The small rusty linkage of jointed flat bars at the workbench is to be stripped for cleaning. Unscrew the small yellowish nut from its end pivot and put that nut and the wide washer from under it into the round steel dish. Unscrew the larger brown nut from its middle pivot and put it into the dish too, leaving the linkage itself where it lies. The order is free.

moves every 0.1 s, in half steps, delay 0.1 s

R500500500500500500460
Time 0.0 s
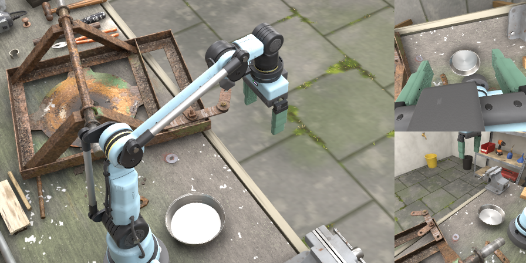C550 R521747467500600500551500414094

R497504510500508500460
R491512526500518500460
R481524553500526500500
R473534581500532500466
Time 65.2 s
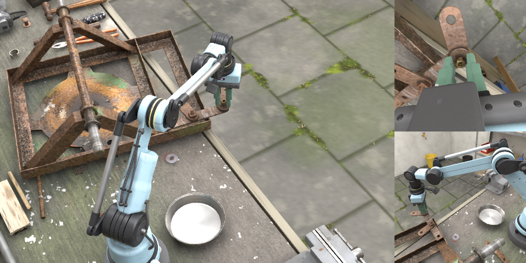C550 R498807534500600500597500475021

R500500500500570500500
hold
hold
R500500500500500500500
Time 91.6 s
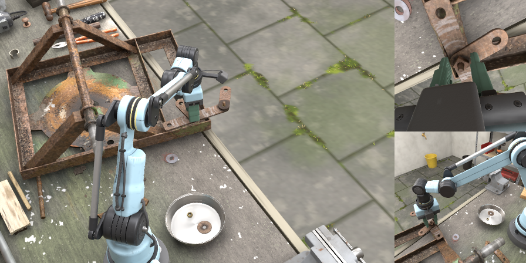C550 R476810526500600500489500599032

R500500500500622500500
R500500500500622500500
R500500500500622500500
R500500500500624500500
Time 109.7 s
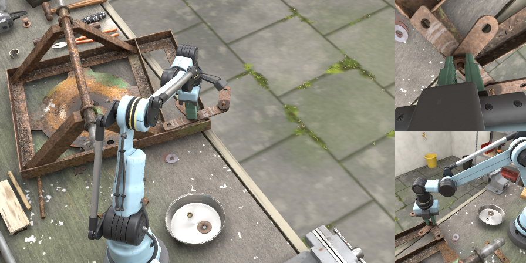C550 R476809526500600500504500600018

R500500500500376500500
R500500500500378500500
R500500500500402500500
R500502500500448500500
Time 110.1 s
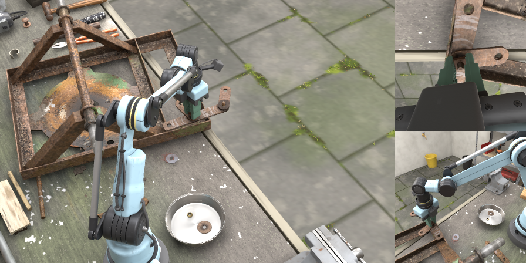C550 R476809526500600500427500568018

R500502500500484500500
hold
hold
R500502500500502500514
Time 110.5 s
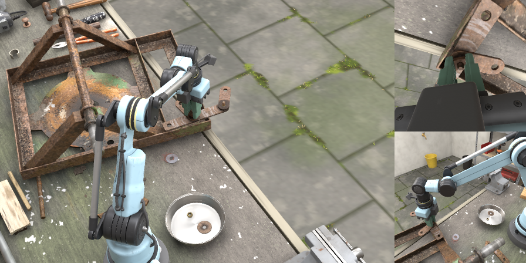C550 R476809526500600500413500549018

hold
hold
hold
R500500500500500500500
hold
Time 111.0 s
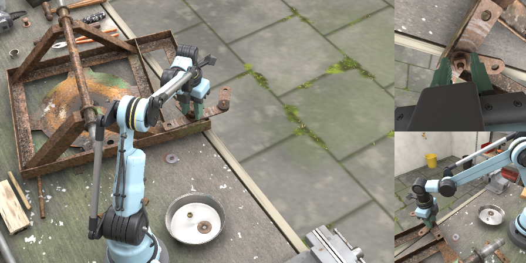C550 R476809526500600500413500549032

R500500500500508500500
R500500500500548500500
R500500500500592500500
R500500500500616500500
R500500500500622500500
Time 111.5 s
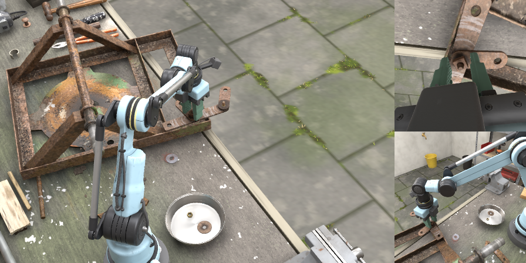C550 R476809526500600500432500573032

R500500500500624500500
R500500500500624500500
R500500500500624500500
R500500500500624500500
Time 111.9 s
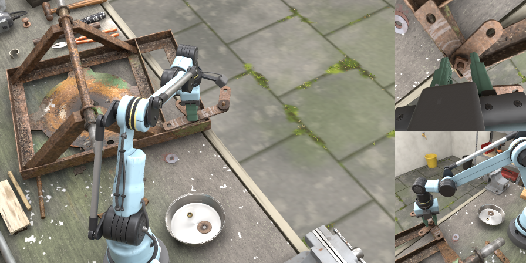C550 R476809526500600500511500599032

R500500500500624500500
R500500500500624500500
R500500500500622500500
R500498500500622500500
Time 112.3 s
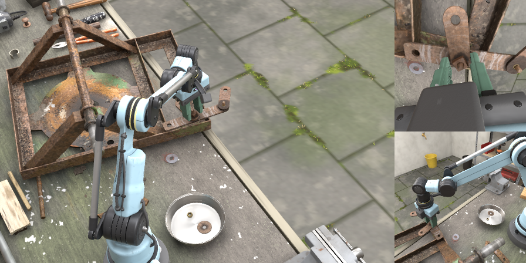C550 R476809526500600500582500557032

R500498500500624500500
R500500500500624500500
R498500500500622500500
R498500500500622500500
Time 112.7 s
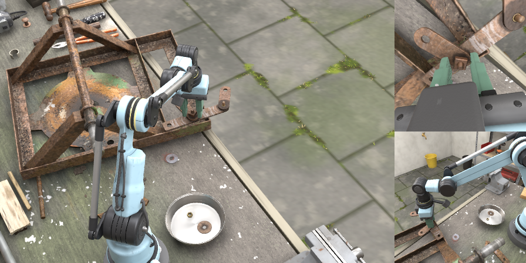C550 R476808526500600500597500475032

R500500500500624500500
R500500500500624500500
R500500500500624500500
R500500500500624500500
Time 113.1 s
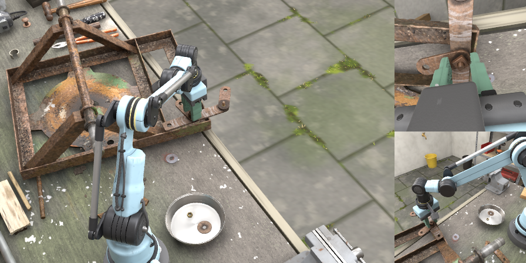C550 R476808526500600500545500411032

R500500500502622500500
R500500500502614500500
R500500500500576500500
R500500500500532500500
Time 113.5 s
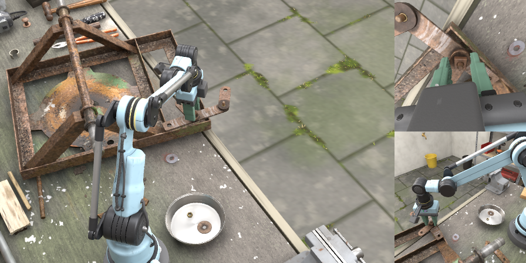C550 R476808526500600500463500407032

hold
hold
R500500500500498500468
hold
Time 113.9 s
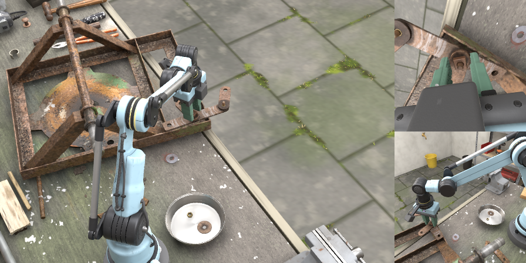C550 R476808526500600500450500413032

hold
hold
hold
hold
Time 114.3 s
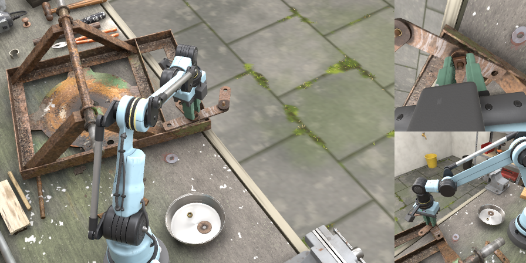C550 R476808526500600500451500413018

R500500500500492500500
R500500500500454500500
R500502500500410500500
R500502500500384500500
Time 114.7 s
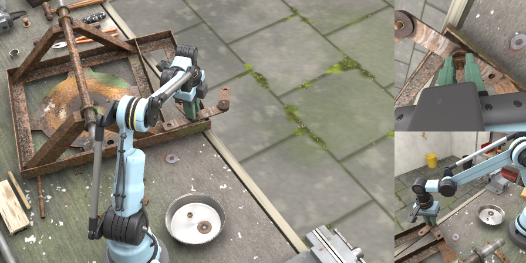C550 R476808526500600500470500405018

R500502500500376500500
R500502500500376500500
R500502500500378500500
R500502500498378500500
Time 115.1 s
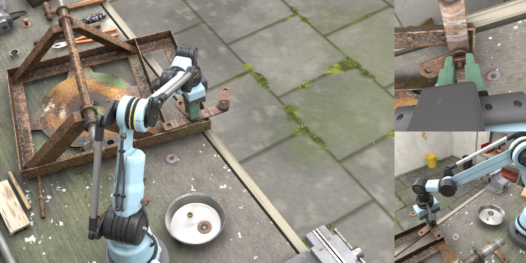C550 R476808525500600500552500414018

R500502500498376500500
R500502502500376500500
R500502502500378500500
R500502502500378500500
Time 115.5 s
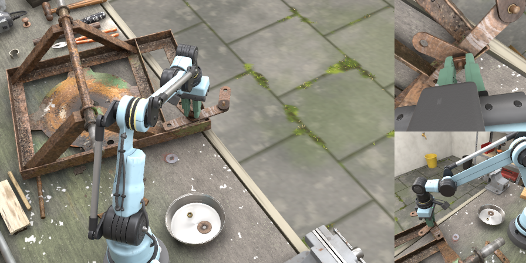C550 R476808525500600500598500483018

R500502502500376500500
R500502502500376500500
R500502502500376500500
R500502502500376500500
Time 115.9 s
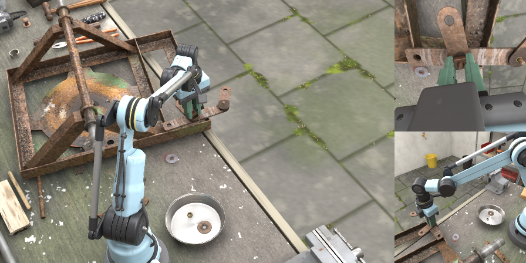C550 R476808525500600499578500563018

R500502500502376500500
R498502500502376500500
R498502500500378500500
R498502500500376500500
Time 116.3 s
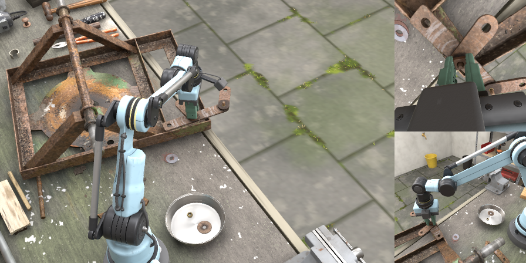C550 R476808525500600500503500600018

R498502500500376500500
R498502500500378500500
R498502500500384500500
R498502500500424500500
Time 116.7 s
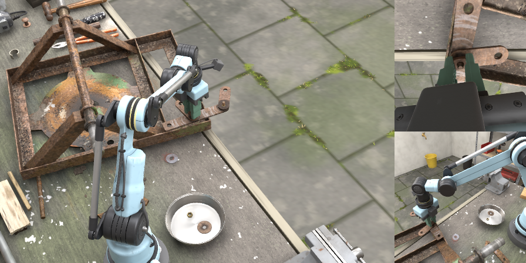C550 R476808526500600500427500568018

R500502500500466500500
hold
hold
hold
